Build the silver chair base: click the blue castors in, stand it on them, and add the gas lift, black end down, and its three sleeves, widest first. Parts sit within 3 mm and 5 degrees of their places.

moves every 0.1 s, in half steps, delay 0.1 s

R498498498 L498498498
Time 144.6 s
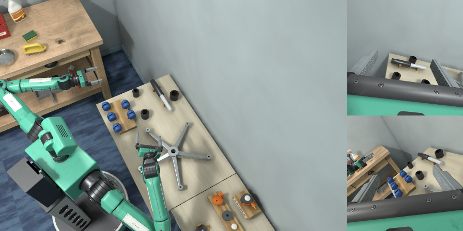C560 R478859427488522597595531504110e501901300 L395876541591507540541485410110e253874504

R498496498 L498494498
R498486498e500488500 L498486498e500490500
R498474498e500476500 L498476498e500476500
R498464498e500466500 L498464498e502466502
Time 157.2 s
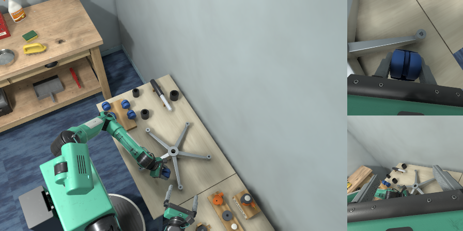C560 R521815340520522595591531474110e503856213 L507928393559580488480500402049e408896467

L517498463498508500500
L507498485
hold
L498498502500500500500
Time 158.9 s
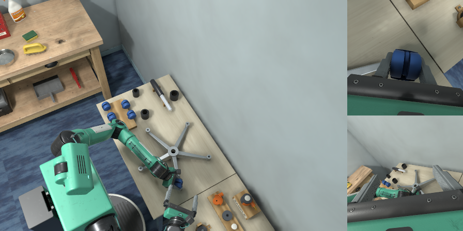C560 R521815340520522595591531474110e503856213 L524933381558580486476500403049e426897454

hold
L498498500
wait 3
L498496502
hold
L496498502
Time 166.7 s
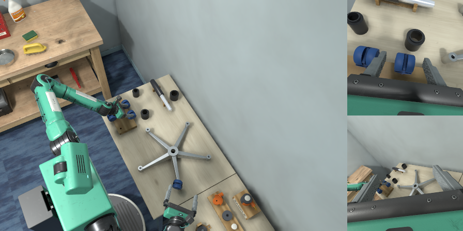C560 R521815340520522595591531474110e503856213 L441926504562569537551500414075e332833485

hold
hold
hold
L500508500
L504522500
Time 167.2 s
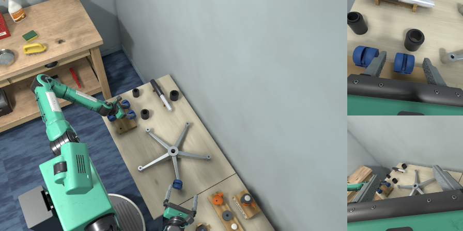C560 R521815340520522595591531474110e503856213 L441926504562569537551500414075e332833485

L508540501500502500500
L510550503
L510548505500502500500
L510540505
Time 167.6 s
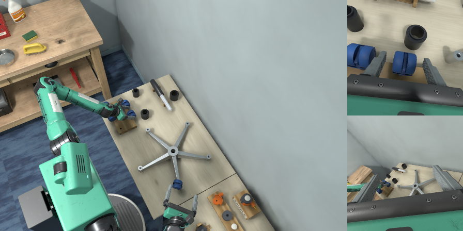C560 R521815340520522595591531474110e503856213 L443935505562569536550500414075e334840485

L508530503
L506520500
L502510500
hold
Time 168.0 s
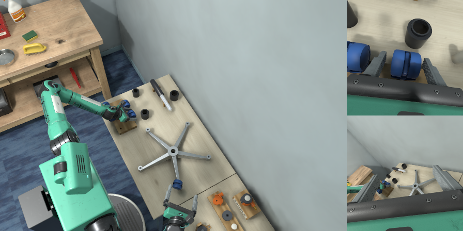C560 R521815340520522595591531474110e503856213 L445942506562570536550500413075e336847485

hold
L498498500500500500461
hold
hold
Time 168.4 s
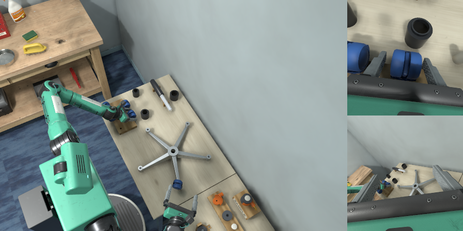C560 R521815340520522595591531474110e503856213 L445943506562570536550500413069e336848485

L498498498
hold
hold
L500482498
L500464498
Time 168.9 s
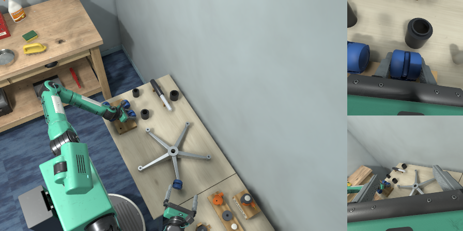C560 R521815340520522595591531474110e503856213 L445942506562570536550500413049e336848485

L506436496
L515416491500502498500
L538420473500506498500
L564440457500508500500
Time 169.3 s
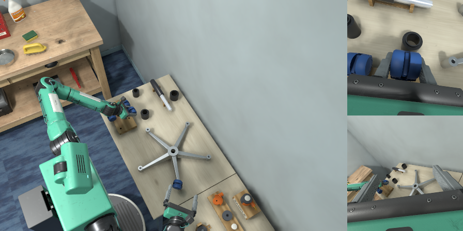C560 R521814340520522595591531474110e503856213 L448928505563569535549500413049e335840486

L581466446502510500500
L589486441500512498500
L589496441500512496500
L589498441500512498500
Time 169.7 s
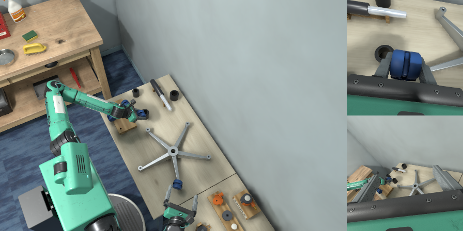C560 R521815340520522595591531474110e503856213 L466922493566569530542500409049e342850487

L589498439500512498500
L587496439500512498500
L587496439502512498500
L589496441502512498500
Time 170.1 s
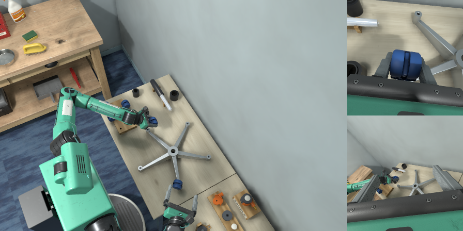C560 R521815340520522595591531474110e503856213 L487922480569568524533500406049e357865488

L589498439500512498500
L587498439500510498500
L587496441500510498500
L587496441500512498500
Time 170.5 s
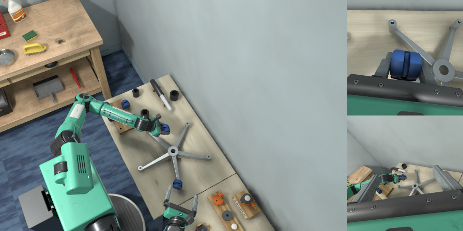C560 R521815340520522595591531474110e503856213 L507922466572567518525500403049e376876485

L587498441500512498500
L587500439500512498500
L587500439500512498500
L585502441500512498500
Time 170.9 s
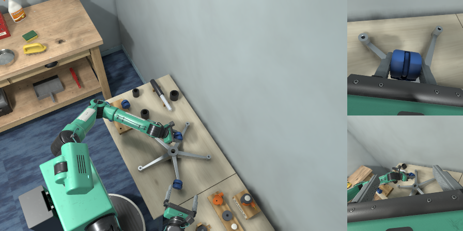C560 R521815340520522595591531474110e503857213 L527922453574567512516500401049e397882480

L585506443500512498500
L585510443500512498500
L583512442500510498500
L574512448500510498500e574510452
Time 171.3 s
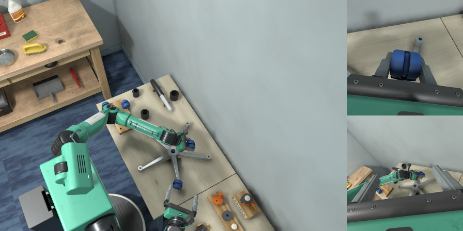C560 R521815340520522595591531474110e503857213 L547924440575566505506500400049e416885472

L553510462500508498500
L532506478500504498500
L513502491
hold
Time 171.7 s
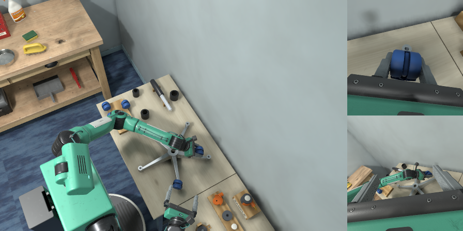C560 R522815340520522595591531474110e503856213 L558927432576565502502501400049e428886464

hold
hold
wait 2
L496498502
L496498504
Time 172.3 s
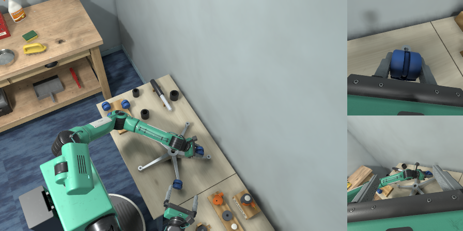C560 R521815340520522595591531474110e503857213 L558927432576565502502501400049e429886464

hold
hold
hold
L508496499
L524496498
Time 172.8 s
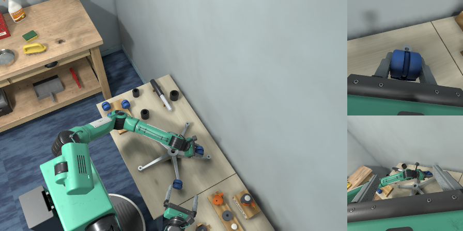C560 R521815340520522595591531474110e503857213 L558927433576565502502500400049e429886464

L546498498
L564498497
L569500495
L560504497500500500500
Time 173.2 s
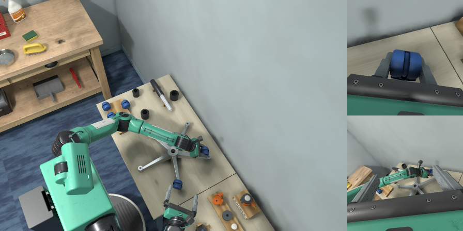C560 R521815340520522595591531474110e503857213 L568927432576565501502500400049e438883459

L544508498
L526508498
L510512499
L500514502
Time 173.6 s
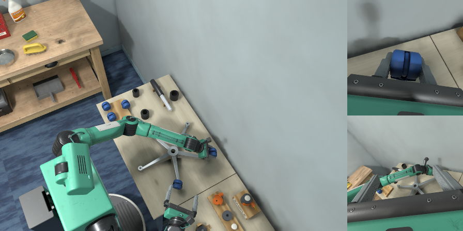C560 R522815340520522595591531474110e503856213 L579929431576566501502500400049e447880451

L496516502
L496516500
hold
L496502500
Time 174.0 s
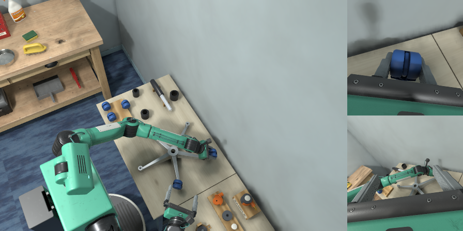C560 R521815340520522595591531474110e503856213 L580933431576565501502500400049e448882450

hold
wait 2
L498500500
L498504500
L498508500
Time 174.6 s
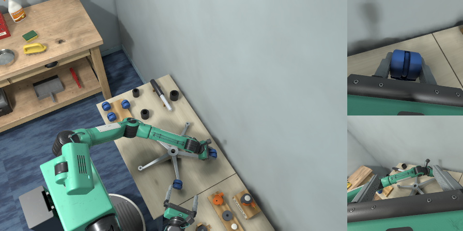C560 R521815340520522595591531474110e503856213 L580934431576565501502500400049e448882449

L496508500
L496508500
L496508500
L496506500
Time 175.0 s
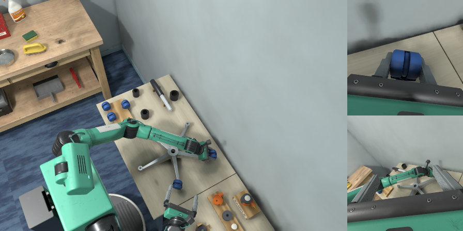C560 R521815340520522595591531474110e503856213 L580936431576565501502500400049e448883448

L494510500
L494514502
L492518501
L490524501
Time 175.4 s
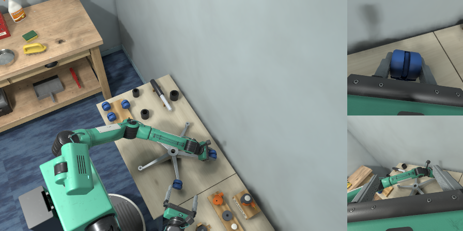C560 R521815340520522595591531474110e503856213 L580937431576564501501501400049e448883448

L490528501
L488532501
L488538501
L498500502500500500500
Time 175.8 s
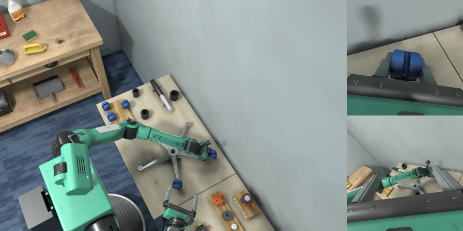C560 R521815340520522595591531474110e503856213 L580937431577563501501501400049e448883448

L496498502500500504500
R498498502
hold
hold
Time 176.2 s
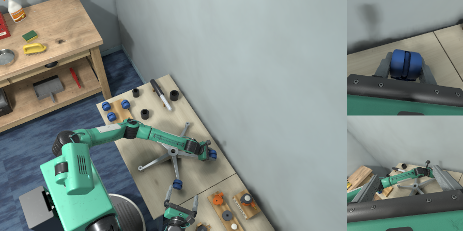C560 R522815340520522595591531474110e503856213 L580937431576565501501500400049e448883448

hold
L494494502500500502500
L494492502
L494488502
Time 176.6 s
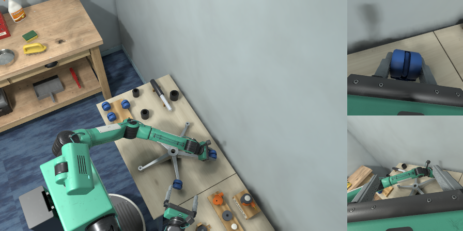C560 R522815340520522595591531474110e503856213 L580937431576565501501500400049e448883448

L494486502
hold
hold
hold
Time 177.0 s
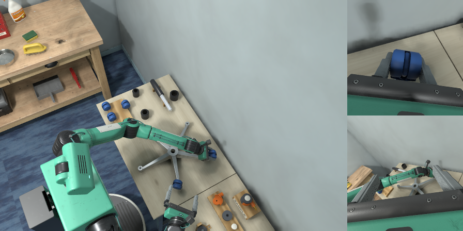C560 R522815340520522595591531474110e503856213 L580937431575566501501500400049e448882449

L496492500500500498521
L496494500
hold
L498496502
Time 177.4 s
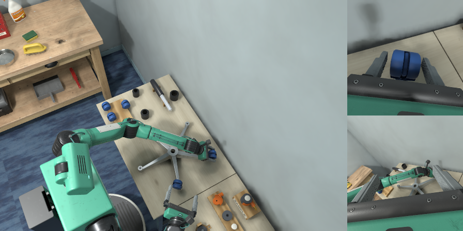C560 R521815340520522595591531474110e503857213 L579936431576565501501500400070e447882449

L496486502
L488468501
L474442502
L457426507498498500505
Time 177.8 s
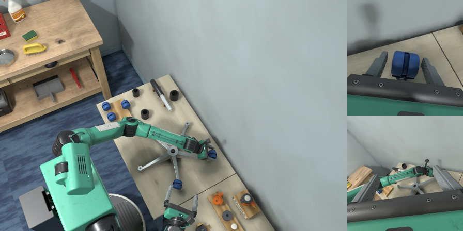C560 R522815340520522595591532474110e503857213 L578932431576565501501500400070e446882451

L434438519498496502500
L413464529500494504500
L403484536500492504500
L400496540498492504500
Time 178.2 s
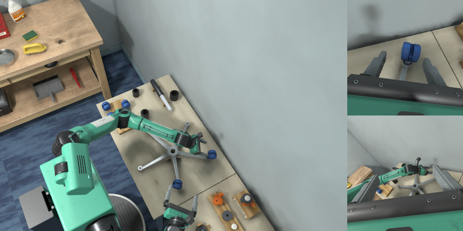C560 R521815340520522595591531474110e503857213 L562920436575566504505500400075e435880464

L400500542498492506500e418510544
L398502542498492506500
L398502540498490504500
L398502540500490504500
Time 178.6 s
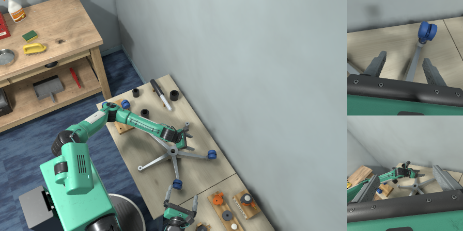C560 R521815340520522595591531474110e503857213 L541920445572569508512499401075e417882474

L398502540500492506500
L398502542498492506500
L398500542498492506500
L398502540500492506500
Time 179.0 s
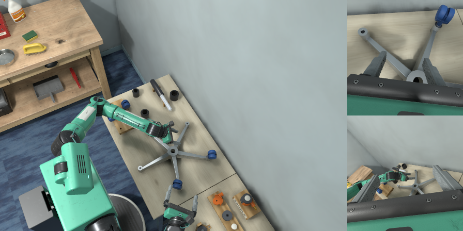C560 R521815340520522595591531474110e503857213 L519921454569572512519498402075e397879482

L400502540500490504500
L400500540498490504500
L400500540498492506500
L400500540500492506500
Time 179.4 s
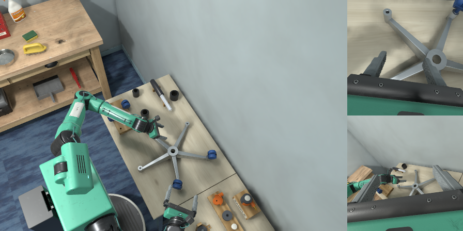C560 R521815340520522595591531474110e503857213 L497921463565574516525498403075e377872488

L400500540500492504500
L400500540498492504500
L400500540498490504500
L401500538500490504500
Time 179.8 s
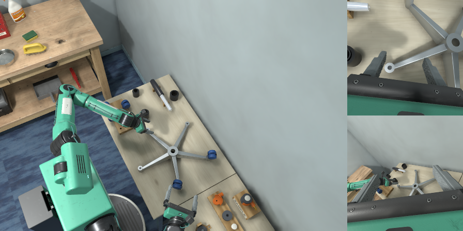C560 R521815340520522595591531474110e503857213 L475921472562576519532498405075e356860489

L401500538500492506500
L403500538498492506500
L402500540498492504500
L401500538500492504500
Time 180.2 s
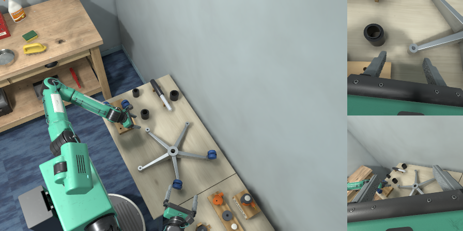C560 R521815340520522595591531474110e503857213 L453921481558579522538498408075e339843487

L401500538500490506500
L401502538500490506500
L401508538500492504500
L403514538498492504500
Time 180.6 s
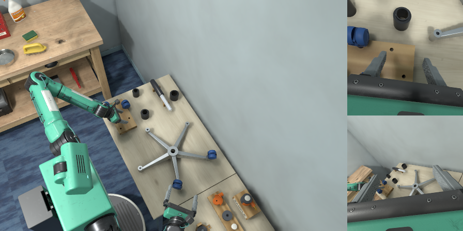C560 R521815340520522595591531474110e503857213 L431922490553581526545499411075e328824482

L407518537498492506500
L415518533500492504500
L436514525500494502500
L459510515500496502500
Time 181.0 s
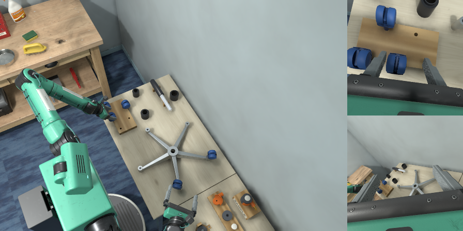C560 R521815340520522595591531474110e503857213 L412926498549582528550499413075e323812477

L481504507
L494500502
hold
hold
hold
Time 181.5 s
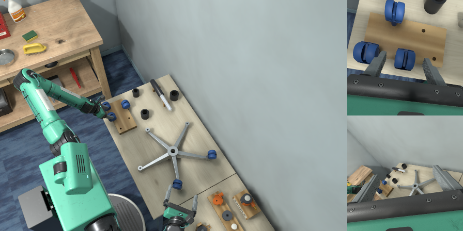C560 R521815340520522595591531474110e503856213 L408927499548583528551500414075e321810476

hold
L500498496
L502498496
hold
hold
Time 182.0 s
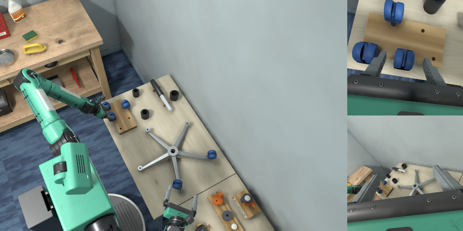C560 R521815340520522595591531474110e503856213 L408927499548583528551500414075e322810476

hold
L500510498
L502524498
L506540502
L506552504
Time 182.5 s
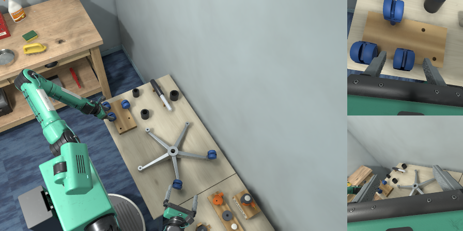C560 R521815340520522595591531474110e503857213 L409929499548583528551500414075e322813477

L508550503500502502500
L508540503
L506530502
L504522500
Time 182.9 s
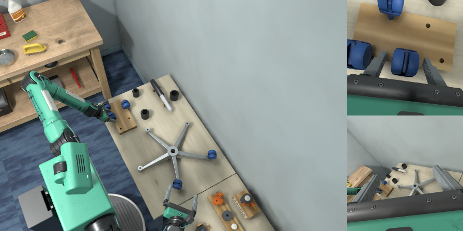C560 R521815340520522595591531474110e503856213 L411940500548583527550500413075e326822481

L502510500
hold
L498498498
L498498496502500500461
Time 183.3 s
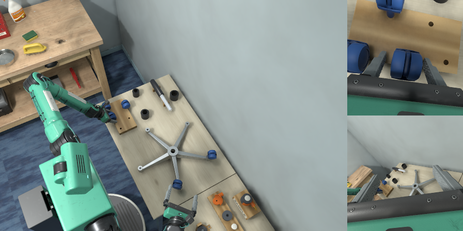C560 R521815340520522595591531474110e503857213 L411943500548583528550500413075e327825482

hold
hold
hold
hold
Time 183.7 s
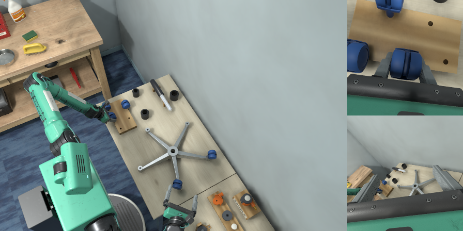C560 R521815340520522595591531474110e503857213 L411943500548583528550501413049e327825482

hold
L498484500
L498466500
L504440496
L517422491500504500500e481456482
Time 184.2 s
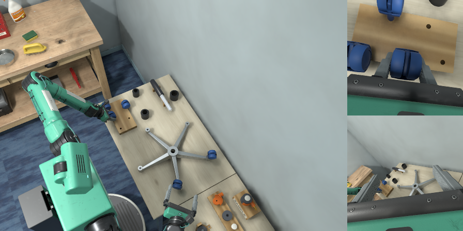C560 R521815340520522595591531474110e503857213 L412939500548583528550501413049e326822481

L549436486500510500500e502484498
L582462480500516500500e519520516
L596486476500520502500
L599494470500522500500
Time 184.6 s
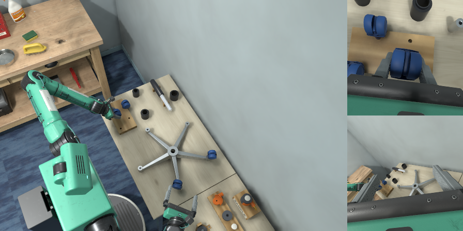C560 R521815340520522595591531474110e503856213 L425927497550584524542501409049e326819481

L590498453500524500500
L580498434500526500500
L561496417500526500500
L540496405500524502500
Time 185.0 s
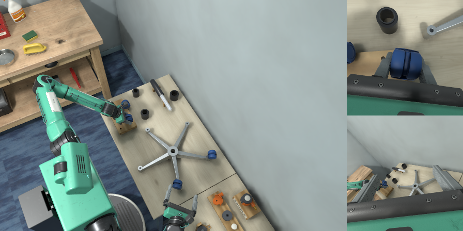C560 R521815340520522595591531474110e503856213 L444927485552584514524501403049e333835485

L520498397500522502500
L509500392500522500500
L501500392500520500500
L497500393500520502500
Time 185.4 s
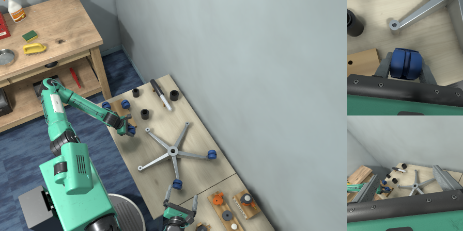C560 R521815340520522595591531474110e503856213 L449927463553585505507501400049e337844486

L497500393498520502500
L499500394498520502500
L499500394500520502500e534556499
L499500394500520500500
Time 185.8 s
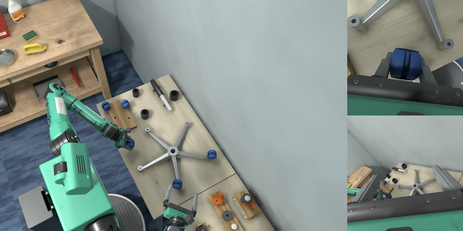C560 R521815340520522595591531474110e503856213 L449928439552585496492501400049e342854486

L496500397500520500500
L496500405498518502500
L498500430498514502500
L499500458500508502500
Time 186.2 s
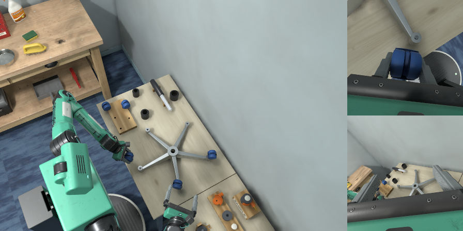C560 R521815340520522595591531474110e503857213 L448928418550586489478500402049e350868484

L499500482500504500500
hold
L498500500
hold
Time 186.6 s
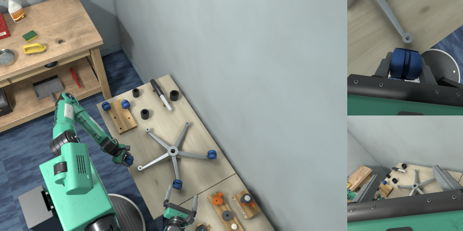C560 R521815340520522595591531474110e503857213 L449928414550586488475500403049e353872483

hold
L508496497
L523498492
L539502487
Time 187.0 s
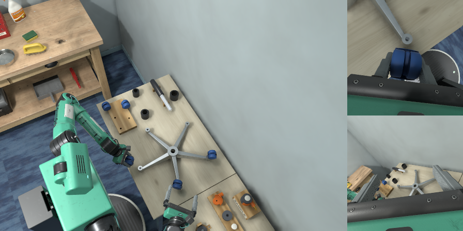C560 R521815340520522595591531474110e503857213 L450928413550586488475500403049e354873483

L549506484502500500500
L541510485
L527512490
L510512495500500500500
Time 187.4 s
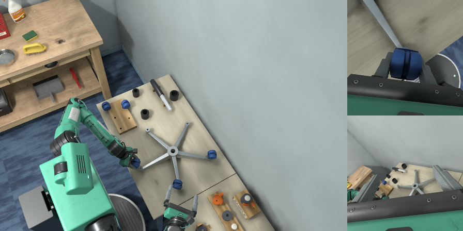C560 R522815340520522595591531474110e503857213 L460930410549586488475501403049e364882481

L500514498
L498518500
L498518500
L498510500
